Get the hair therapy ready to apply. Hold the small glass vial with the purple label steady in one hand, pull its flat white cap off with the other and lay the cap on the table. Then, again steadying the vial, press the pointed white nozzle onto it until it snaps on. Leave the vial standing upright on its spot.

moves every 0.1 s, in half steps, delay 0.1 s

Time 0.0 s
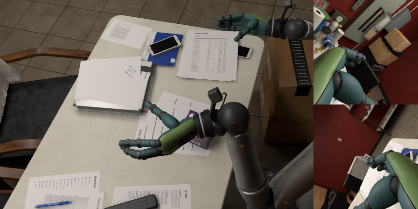C556 R531737479408496461460511591096t515488623i521606624m504606625r487607622l472604602e662771488 L464684358413508548549499587096t515512623i521394624m504394625r487393622l472396602e540760331

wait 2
Li501500500r500511501l500502501
Li502500500m501500500r500542494l502524507
Lm502500500r502564467l506554496
Li502500500r503553448l507562468
Lr502525452l504540454
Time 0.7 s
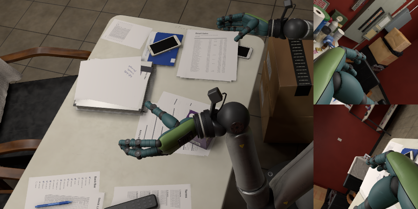C556 R531737479408496461460511591096t515488623i521606624m504606625r487607622l472604602e662771488 L464684358413509548548499587096t515512623i522395624m504394625r487420621l473409608e540760331

hold
Ll501500485
Lr500500498l501500497
Lr500500499l501500498
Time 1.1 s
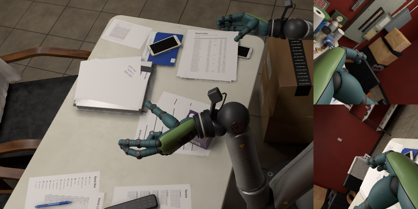C556 R531737479408496461460511591096t515488623i521606624m504606625r487607622l472604602e662771488 L464684358413509548548499587096t515512623i524395624m506394625r490460567l478461564e540760331

Ri501500500r500489501l500498501
Ri502500500m501500500r500458494l502476507 Ll500500498
Rm502500500r502436467l506446496 Ll500500498
Rm502500500r503447447l507438468
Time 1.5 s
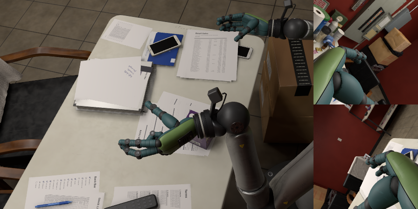C556 R531737479408496461460511591096t515488623i522605624m504606625r487580621l473591608e662771488 L464684358413508548548499587096t515512623i524395624m506394625r490460566l479461561e540760331

Ri501500500r502475452l504460454
Rl502487464
hold
Ri500498501r500500498l501501493 Li500502501
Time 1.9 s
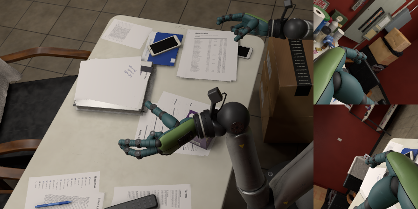C556 R531737479408496461460511591096t515488623i524605624m506606625r490540568l478539564e662771488 L464684358413508548548499587096t515512623i524395624m506394625r490460566l478461560e540760331

R496502493506494500500t500506501i500491501m500494500 L500512506498506501500t500494501i500509501m500506500
R487504481516486497500t500511501i500486501m500488500 L501530515494518500500t500489501i500514501m500512500
R480506473524482496500t500511501i500488500m500488500 L503542522491526499500t500489501i500512500m500512500
R476506468528478497500t500512500i500490499m500488500 L505550526489530499500t500488500i500510499m500512500
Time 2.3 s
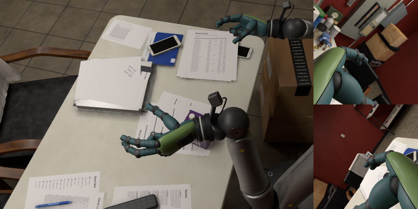C556 R529738476411500454454505589085t515496624i524594626m506598625r490540567l479539559e661769491 L464689360417510555556502583085t515504624i524406626m506402625r490460566l478461560e544761329

R476508466528476495500t500513500i500489500m500488500 L505552528489532499500t500487500i500511500m500512500e559516456
R476508468528478495500t500513500i500488500m500488500 L503552528489532499500t500487500i500512500m500512500e555508451
R478506465528478497500t500513500i500487500m500488500 L503552527489532499500t500487500i500511500m500512500
R478508465530476496500t500512500i500488500m500488500 L503552527489532499500t500490500i500505500m500506500
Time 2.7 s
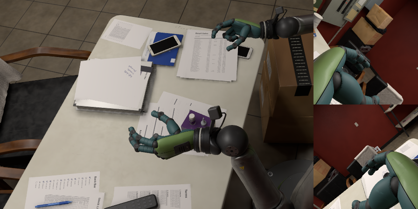C556 R524740468420515442440488579057t515510624i523580625m506584625r490540567l479539559e655763504 L466700367433516572574508567057t515490624i524420625m506417625r490460566l478461560e556765320

R476508466530476494500t500510500i500495500m500488500 L505554528489532499500t500497500i500504500m500505500
R474508467528476495500t500508500i500496500m500495500 L503554528489532498500t500498500m500504500
R476508466530476494500t500502500i500498500m500496500 L503554528489532498500t500497500i500503500r500500499l501500499
R476508466530478494500t500499500i500499500m500499500e442444545 L503552528489532499500t501482497i499509499m500509498r500500497l501500497
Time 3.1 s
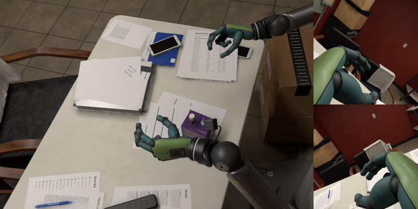C556 R519743460433532433426475563035t515522624i523572625m506572625r490540567l479539559e644754515 L467712374452523585588512546045t515484624i524425625m506424625r490460566l478461560e564763310

R476508466528476497500t501508498i500495499m500494498r500501498l500500499e438442540 L504552530487532500500t500497500i500502500m500502500r501500500l500500499
R476508466528476497500t500502500i500499500m500499500r500500499l500499500 L504552530489532499500t500503500i500498500m501499500r500500501
R475508464530476494500t500508499i500496499m500496499r500500499 L505554532489534499500l500500501e489438436
R476508462530476494500t499497501i500502501m500502501r500500501l500500501 L504554530489532499500e479426438
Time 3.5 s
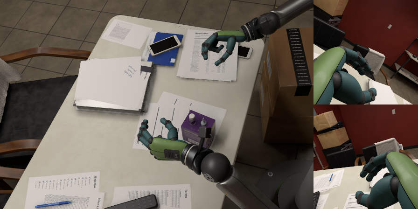C556 R514745452446549432416466542028t515526624i524569625m506569625r490540565l478539559e631742523 L469724381474530592596515522037t515479624i524427625m506426625r490460566l478461559e566755298

R475510464528478495500 L504552530487532498500m500499500e469420445
R475510464528478495500 L507550532487532498500
R474510462530476496500i500501500 L507554532489532499500
R476512462530476496500 L505554528489532499500e456452490
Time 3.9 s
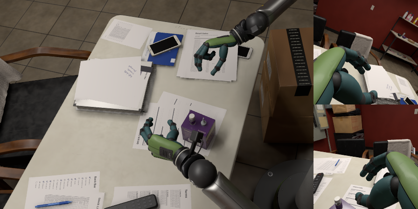C556 R509748445458564435410463522031t515524624i524570626m506570625r490540566l478539560e616728527 L471734387494538592599515500042t515482624i524425625m507425625r490460566l479461559e560738286

R478512465528476495500 L503550528489532499500
R475512464530476494500 L507550533489534499500
R475514464528478495500 L509550533489532499500
R476514462528478497500 L509552533489532499500
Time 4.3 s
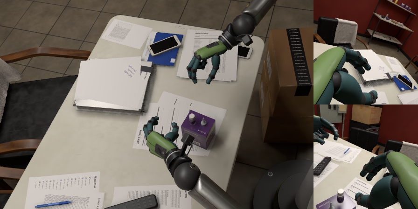C556 R504752436474580447407465493032t515523624i524571626m506570625r490540566l478539560e600711525 L473748394519546587595514472042t515482624i524425625m507425625r490460566l479461559e552737289

R477516464528478497500e427406453 L510550535489532499500
R479518463530476494500e427398441 L510550535487532500500
R479520465530476494500e430400427 L511550532487532500500
R479522465528476497500 L511550532489532499500
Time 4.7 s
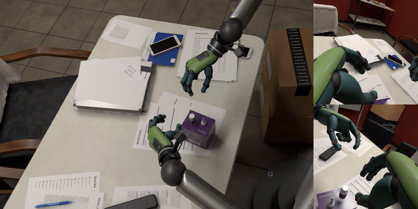C556 R499757428485591462409473470032t515523624i524571626m506570625r490540566l478539560e584692515 L476759401539553575585510449042t515482624i524425625m507425625r490460566l479461559e546744300

R480524467528478497500 L513550532489530499500
R483528468530478496500 L515550531489530499500
R484528472526478495500 L514546529489528499500
R487526479524482496500e468428346 L515538525489524499500
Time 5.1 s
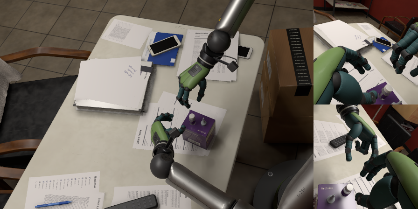C556 R496763421493598481415484450032t515523624i524571626m506570625r490540566l478539560e570670492 L480771408555558560571505430042t515482624i524425625m507425625r490460566l479461559e539748311

R492524488522484497500e481470396 L515532520492522501500
R498524494518486496500e488500447 L513526519494518500500
R499516496512492498500e492506477 L508518512496510499500
R499508498e498504494
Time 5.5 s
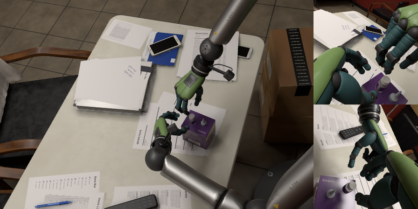C556 R494768420497600494421494439032t515523624i524571626m506570625r490540566l478539560e565661468 L483777411563561548560501420042t515482624i524425625m507425625r490460566l479461559e535749319

Re500502500
L500500500
hold
R501510497 L508506506
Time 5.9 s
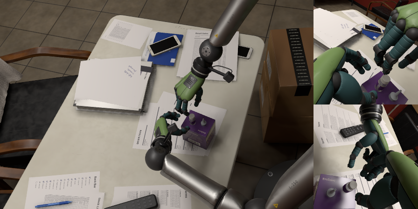C556 R494769420498600496422496438032t515523624i524571626m506570625r490540566l478539560e564662468 L484778412563561547559500420042t515482624i524425625m507425625r490460566l479461559e534749319

R500526494 L520516516
R501534491 L529524522
R499534492 L531524521
R500532494 L527520518
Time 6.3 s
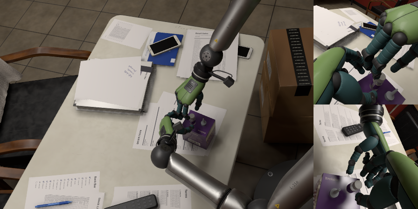C556 R494773419498600496421496438032t515523624i524571626m506570625r490540566l478539560e563666468 L487781414563561547560500420042t515482624i524425625m507425625r490460566l479461559e536751320

R501528496 L522518516
R501516496 L514510510
L508506504
hold
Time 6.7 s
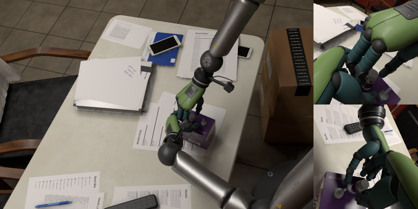C556 R494779417498600496421495438032t515523624i524571626m506570625r490540566l478539560e561671468 L492785418563561547560500420042t515482624i524425625m507425625r490460566l479461559e539754320

R500500500 L500500500
hold
Rm501501500 Lt500495500i500505500m500505500
hold
Lm500505500
Lt500496500i500505500m500505500
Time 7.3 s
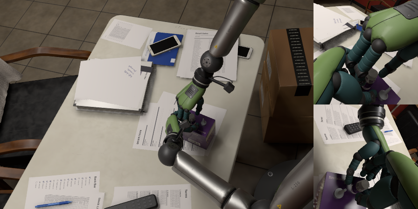C556 R494779417497600496421495438032t515523624i524571626m507570625r490540566l478539560e561671468 L492785418563561547560500420036t515479624i524429625m507428625r490460566l479461559e539754320

Lt500497500i500505500m500505500
Lt500497500m500505500
Lt500497500i500505500m500505500
Rm499501500 Lt500496500i500505500m500505500
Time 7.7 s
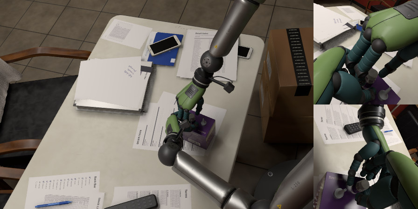C556 R494779417498600496421495438032t515523624i524571626m507570625r490540566l478539560e561671468 L492785418563561547560500420026t515475624i524434625m506434625r490460566l479461559e539754320

Li500505500m500505500
Lt500496500i500505500m500505500
Lt500501500i500505500m500501500
Lt500499500i500501500m500501500
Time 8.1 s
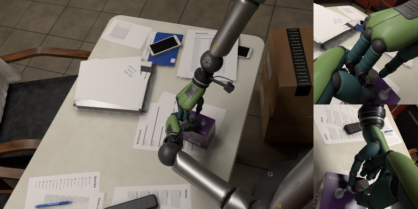C556 R494779417498600496421495438033t515523624i524571626m506571625r490540566l478539560e561671468 L492785418563561547560500420019t515472624i524439626m507439626r490460566l479461559e539754320

Rm500499500 Lt501488497i499504498m499505497r500500499l500500499
Lt502476492i498509496m499510495r500500497l501500497
Lt503471489i498513495m499513494
Lt502473490r500500497
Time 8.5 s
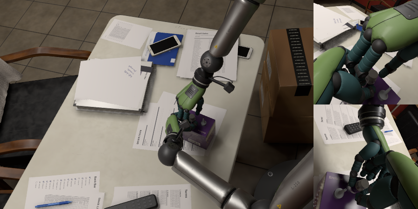C556 R494779417497600496422495438032t515523624i524571626m506570625r490540566l478539560e561671468 L492785418563561547560500420016t516471624i524441625m506440625r490460565l478461558e539754320

L499508498498502501500i498513495m499514494r500500497l501499497
L499520496496502501500
L499522496496500501500r500500497
L501520496t500473490m500513494r500499497l500500498
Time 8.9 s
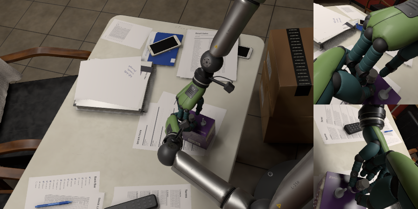C556 R494779417497600496421495438032t515523624i524571626m506570625r490540566l478539560e561671468 L492785418563562546559500419014t517470624i524441625m505441625r490460561l479460555e538754320

hold
hold
Rt500501500i500499500 Lt500473490r500499498l500499498
R497502499t500505500i500494500m500495500
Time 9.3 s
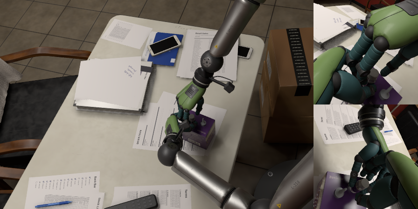C556 R494779417497600496421495438032t515523624i524571626m506570625r490540566l478539560e561671468 L492786418563562546559500419014t518470624i525441625m506441624r490459559l479460553e538754320

hold
R497502499t500505500i500494500m500495500 Lr500499499l500499499
Rt500505500i500494500m500495500
Rt500505500i500494500m500495500
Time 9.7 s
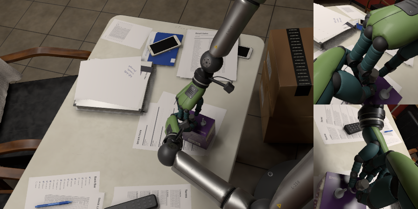C556 R494779417497600496421495438022t515528624i524565626m506565625r490540566l478539560e561671468 L492786418563562546559500419014t519470624i525441625m506441624r490458557l478459551e538754320

R498500501t500504500i500494500m500495500 Lr499499499
Rt500505500i500499500m500495500
Rt500501499i500497499m500499499
Rt501514496i499492497m500495497r500500498l501500499
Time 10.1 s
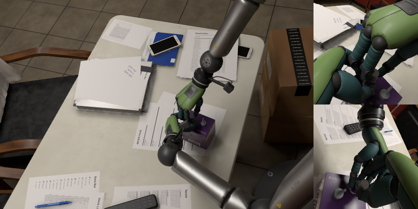C556 R494779417497600496421495438014t515531625i524561626m506561626r490540566l478539560e561671468 L492786418563562546559500419014t519470624i525441625m506441624r490457556l478458551e539754320

Rt503525490i497485494m500489494r500500497l501500497
Ri497486495
R497494499m499489495r500500497l501500497
R497490499498500501500r500500497l501500497
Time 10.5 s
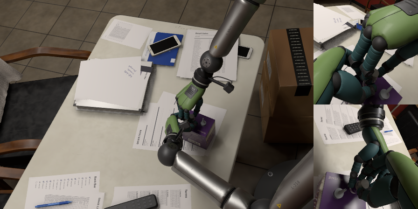C556 R494779417497600496421495438012t515533624i524560626m507560625r490540564l479539558e561671468 L492786418563562546559500419014t519470624i525441625m506441624r490457556l478458551e539754320

R497490499t503524491i497485495m499488495
Rt504527489i497483494m500487494r500500497l500500498
Rt504530487i497482493m500486493r500501497l500500498
Rt505532485i497481492m499485492l500500498
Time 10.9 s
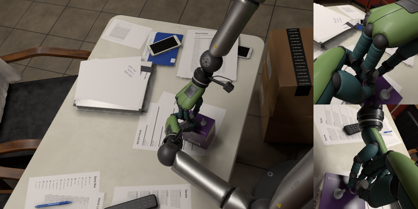C556 R494779417497600495421495438011t514534624i524560626m506559625r490540561l479539555e561671468 L492786417563562546559500419014t520470624i524442625m506441624r490457556l478458551e538754320

Rr500501497l500501498
R499490498i495482492
R499488498
Rt506530486r500501499l500501499
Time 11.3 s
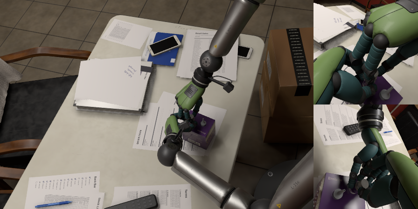C556 R494778417497600495421495438009t514535624i526558626m505559625r490541557l479540552e561671468 L492786417563562546559500419014t520470624i524442625m506442624r490457556l478458551e538754320

Rt505532485i496482492m500484492
R500502500500500500500t504526490i497485495m501487495l500501499 Lt499472489i497513495m499513495
Rt503523491i497486495m501489495r499501499l500501499
hold
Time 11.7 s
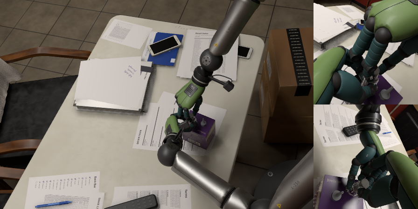C556 R493777417497600495421494438009t515535624i525559626m505559625r490542557l478541551e562670468 L492786417563562546559500419014t520470624i524442625m506441624r490457556l478458551e538754320

hold
hold
hold
R498502501
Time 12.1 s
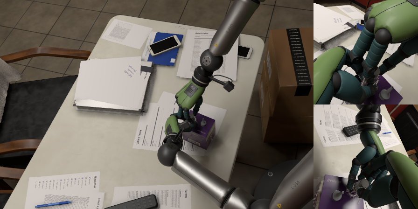C556 R494777417497600495421494438010t514534624i525560626m506559625r490542556l478542551e562670468 L492786417563562546559500419014t520470624i524442625m506442624r490457556l478458551e539754320

hold
hold
hold
hold
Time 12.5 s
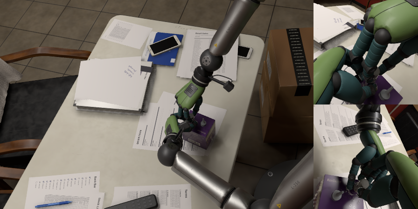C556 R494777417497600495421494438010t514534624i525560626m506559625r490542556l478542551e562670468 L492786417563562546559500419014t520470624i524442625m506442624r490457556l478458551e539754320

hold
hold
hold
hold
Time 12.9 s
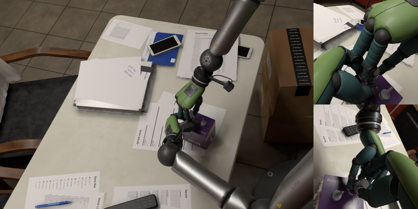C556 R494777417497600495421494438010t514534624i525560626m506559625r490542556l478542551e562670468 L492786417563562546559500419014t520470624i524442625m506442624r490457556l478458551e539754320

hold
hold
hold
hold
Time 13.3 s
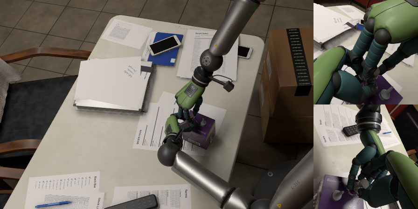C556 R494777417497600495421494438010t514534624i525560626m506559625r490542556l478542551e562670468 L492786417563562546559500419014t520470624i524442625m506442624r490457556l478458551e539754320

hold
hold
hold
hold
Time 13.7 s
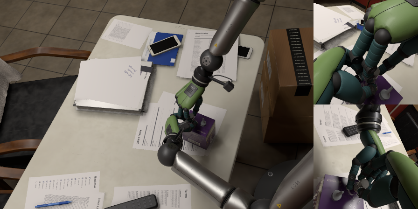C556 R494777417497600495421494438010t514534624i525560626m506559625r490542556l478542551e562670468 L492786417563562546559500419014t520470624i524442625m506442624r490457556l478458551e539754320

hold
hold
hold
hold
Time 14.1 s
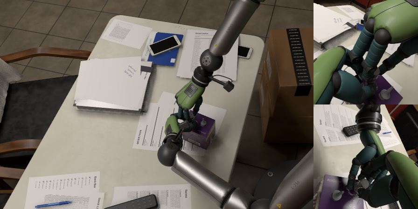C556 R494777417497600495421494438010t514534624i525560626m506559625r490542556l478542551e562670468 L492786417563562546559500419014t520470624i524442625m506442624r490457556l478458551e539754320

hold
hold
hold
hold
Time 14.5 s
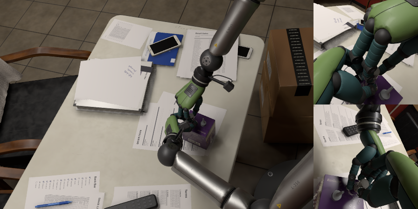C556 R494777417497600495421494438010t514534624i525560626m506559625r490542556l478542551e562670468 L492786417563562546559500419014t520470624i524442625m506442624r490457556l478458551e539754320

hold
R501496502t502519493i497487495m500491496r500501500
R501490504502500499500t502516495i498489496m500493497
R501486502t502514496i498490497m500494498
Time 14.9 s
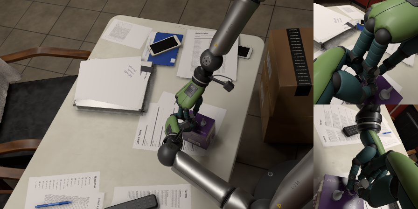C556 R494777417497600495421494438010t514534624i525560626m506559625r490543556l478542551e562670468 L492786417563562546559500419014t520470624i524442625m506442624r490457556l478458551e539754320

R503486503t502512496i498492497m500495498
R521482524t502512497i498493498
R543482546499498498500t502511497i498494498m500495498
R560492564t502510497 L504518499
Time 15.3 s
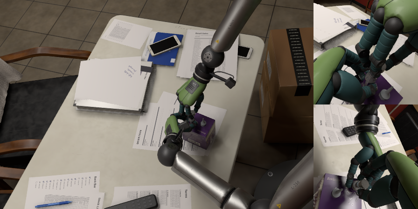C556 R496773419497600496421495438011t514533624i525559626m506560626r490543556l478542551e563666470 L492786417563562546559500419014t520470624i524442625m506442624r490457556l478458551e539754320

R569506572500498500500
R572516575500498500500t501511497
R570520573499498498500t501512497e541510589 L503518497496500499500
R569528572
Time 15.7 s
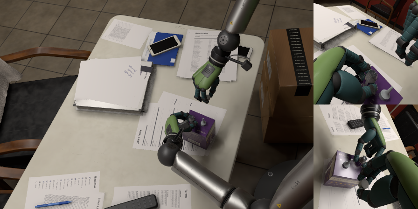C556 R511773434497600496422495437012t515533624i525559626m506560626r490543556l478542551e572665492 L492786418563562546559500419014t520470624i524442625m506442624r490457556l478458551e538754320

R568542570501498497500
R559558562502496499500t501512496
R553572556500496500500 L503518497
R543584545
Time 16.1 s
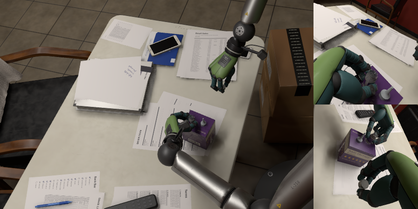C556 R525782449497600496423495436011t515533625i525559626m506560626r490543556l478542551e582672509 L492786417563563546559500419014t520470624i524442625m506442624r490457556l478458551e538753320

R531590534499498498500
R520588521
R511580513
R504568507
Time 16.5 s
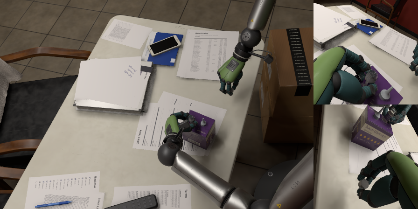C556 R533800456498600495424495435011t514533624i525559626m506560626r490543556l478542551e587691519 L492786418563563546559500419014t520470624i524442625m506442624r490457556l478458551e538753320

R501552504502498499500
R500534500
R499516498
R499508498
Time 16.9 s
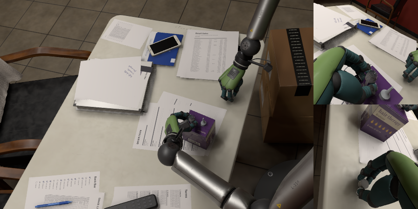C556 R534812457498600496425496434011t514533624i525559626m506560626r490543556l478542551e588702518 L492786418563563546559500419014t520470624i524442625m506442624r490457556l478458551e538753320

hold
hold
hold
hold
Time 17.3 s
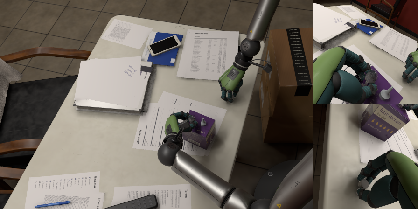C556 R534812457498600496425496434012t514533624i525559626m506560626r490543556l478542551e588702518 L492786417563563546559500419014t520470624i524442625m506442624r490457556l478458551e538753320

hold
hold
hold
R500506500499500503500t501508498i498496499m500496499
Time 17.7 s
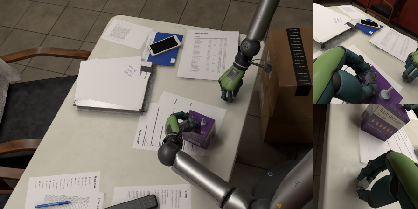C556 R534812457498600496425496434011t514533624i525559626m506560626r490543556l478542551e588702518 L492786417563563546559500419014t520470624i524442625m506442624r490457556l478458551e538753320

Rt500502500i500499500m500499500
Rt500499500i500501500m500501500
Ri500501500m500501500
Rt500498500i500502500m500502500
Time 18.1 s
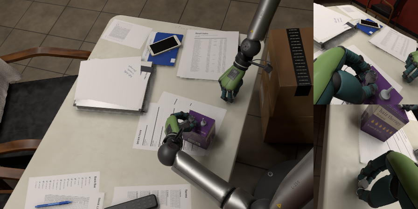C556 R534812457497600496425495434013t514532624i525560627m506561626r490543556l478542551e588702519 L492786417563563546559500419014t520470624i524442625m506442624r490457556l478458551e538753320

Rt500497500i500502499m500502499
Rt500492500i500508499m500506499r500499502l500499501
Rt500488500i500511498m500510499r500498503l500498504
Rt501486501i499508500m500507500r500498507l501497504
